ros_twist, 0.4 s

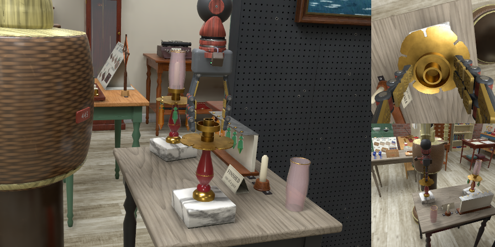R 474 134 253, 2 0 -100, -92 -40 -2, 67. Base. Camera 683 -865 524, -25 93 -26, 96 27 6

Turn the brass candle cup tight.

twist: {linear: {x: -0.001, y: 0.001, z: 0.000}, angular: {x: 0.00, y: 0.00, z: 0.05}}
gripper: {position: 0.053}
cmd_vel: {linear: {x: 0.000, y: 0.000}, angular: {z: 0.000}}
